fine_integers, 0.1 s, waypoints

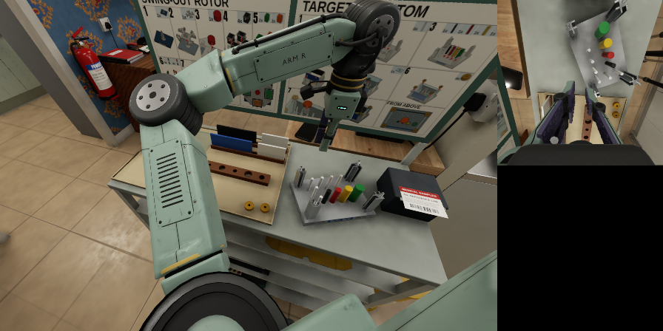R 505 -361 1028, 0 -1 -100, -80 60 0, 18. Base. Head -23 47. Camera 229 -31 1347, 63 -27 -73, -39 -92 0
50455,-36067,102752,14085,-28017,50,1795,0,0,0,-4007,8209

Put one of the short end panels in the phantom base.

59057,-31082,101949,13554,-28350,2,1795,-16,-10,11,-3969,8203
